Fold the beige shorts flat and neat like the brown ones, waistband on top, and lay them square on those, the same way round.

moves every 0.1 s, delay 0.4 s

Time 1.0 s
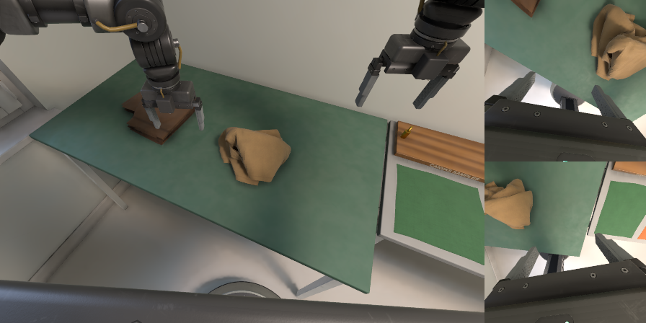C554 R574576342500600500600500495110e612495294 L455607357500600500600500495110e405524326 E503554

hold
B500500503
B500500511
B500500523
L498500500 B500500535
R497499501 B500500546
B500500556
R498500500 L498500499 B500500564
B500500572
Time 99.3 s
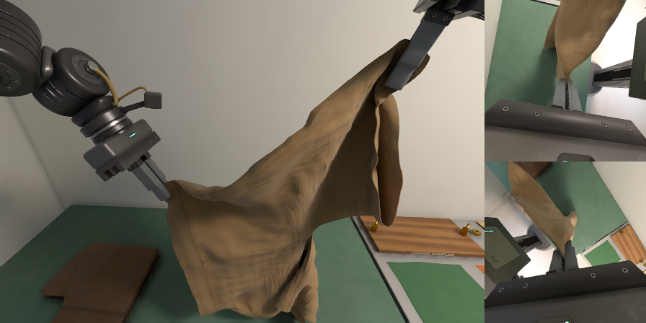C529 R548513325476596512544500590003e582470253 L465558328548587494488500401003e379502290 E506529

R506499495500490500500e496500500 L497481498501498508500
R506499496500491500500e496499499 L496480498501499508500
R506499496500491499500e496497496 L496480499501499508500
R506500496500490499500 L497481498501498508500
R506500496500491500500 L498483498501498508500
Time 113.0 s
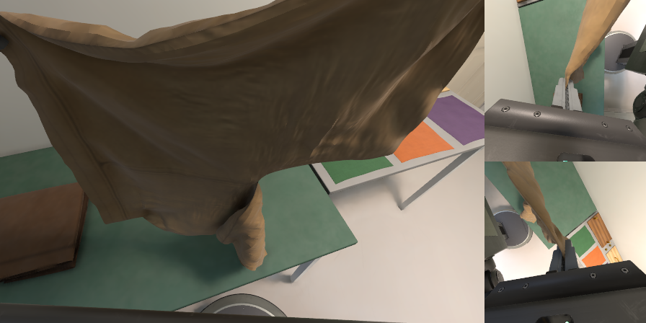C552 R546505299476588542509459591003e615472247 L442523303518594529499530405003e375478256 E502552

R501522517496500499500 L500524517497500501500
R500524520496499498500 L500527519497500502500
R501525521495499498500 L500528520497500502500e504505520
R501525520495500498500 L500528520497500501500
R501525519495500499500 L500527520497500501500
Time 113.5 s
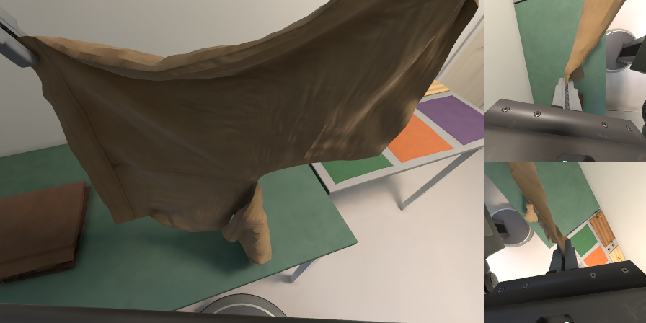C552 R546512305478590538508463593003e615474255 L442531309517595526498526403003e375480264 E502552

R500525519495500498500 L500528519497500502500
R500525520495500498500e494506520 L500528520497500502500
R500526520496500498500e494506520 L500528520497500501500
R501525520496500499500e495507520 L500527520497500501500
R500524519495500499500 L500527519497500502500
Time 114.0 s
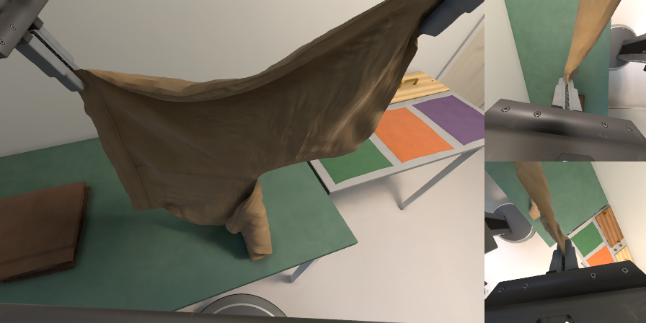C552 R546525315481594529506471596003e613477267 L442545319514597519498520402003e378484276 E502552

R500524519495500498500e491506520 L499527519497500502500
R499524519495500498500e488502515 L499527519497500501500
R499524519495500498500e487501515 L498527519496500501500
R498523519496500498500e488505518 L498526519497500501500
R498523519497500498500e488508521 L497525519497500502500
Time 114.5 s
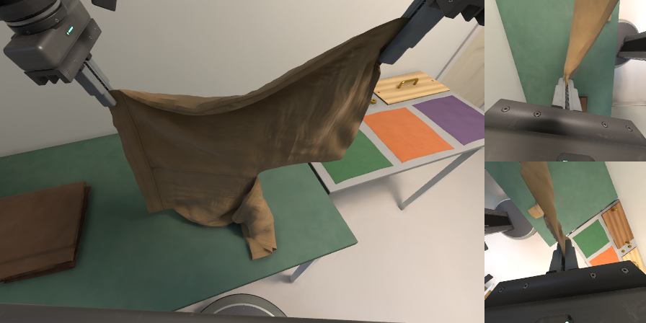C552 R546539325484596521506480598003e609480277 L442560329511599513497514401003e381489288 E502552

R498524519497500499500e488509521 L497524519497500502500
R498523519497500498500 L497523519497501501500
R497522519498500498500 L497524519498501501500
R495522519498500498500 L496524519498500501500
R495522518498500498500 L495523518498500501500e510511515
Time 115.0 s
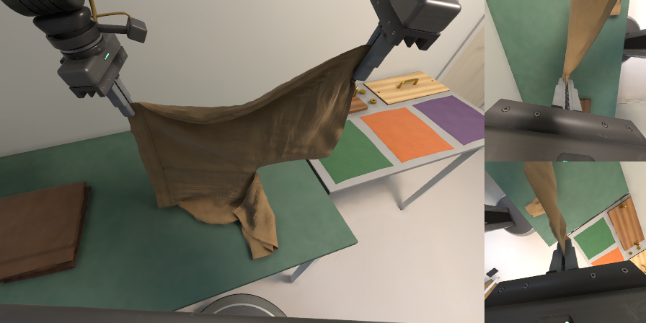C552 R545551336488598514505487599003e603483287 L441574339508599507497507400003e386495299 E502552

R496522518498500498500 L495522518497500501500e510510514
R496522518498500498500 L495522518497500501500e510512514
R495522519498500498500 L496522519498500501500
R495521519498500498500 L495522519498500501500
R494521519498500498500 L495522519497500501500
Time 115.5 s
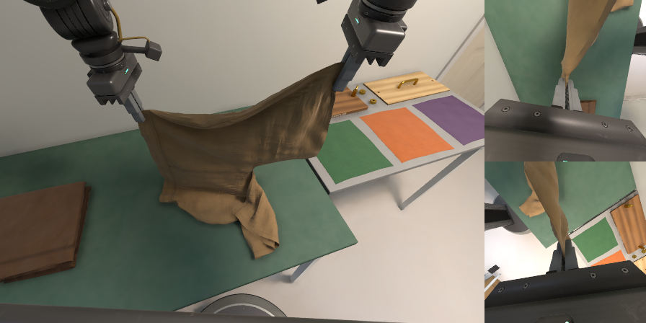C552 R543563345491599509504491600003e595488297 L439586349507600502496502400003e391502307 E502552

R495522518498500498500 L495523518497500501500
R495522518498500498500 L495522518498500501500e510520515
R496521518498500498500 L495522518498500501500e510522515
R496519516498500498500 L495520516498500501500
R496516514498500498500 L496518514498500501500
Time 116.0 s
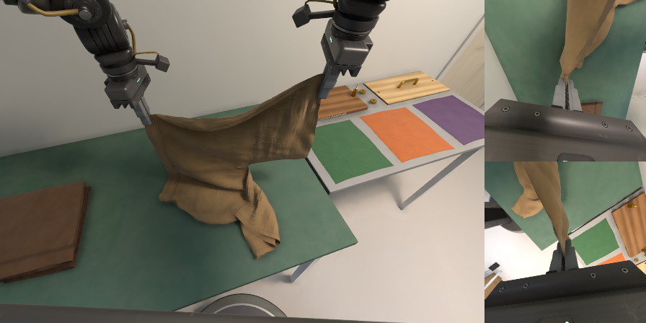C552 R541574355495600505504495600003e586494306 L437598359505600497496497400003e397510315 E502552

R496514512 L497514512498500501500
R497511510499500499500 L498512510
R499509507499500499500 L498508507
R499505505 L498506505
R499502502 L499502503500500500500
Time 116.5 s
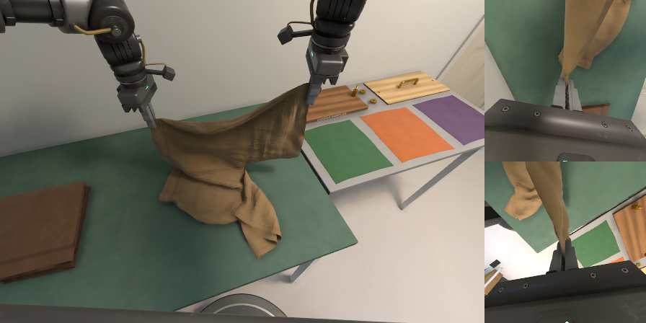C552 R539584363498600501504499600003e578500312 L434607366504600493496493400003e401517320 E502552

hold
hold
hold
hold
hold
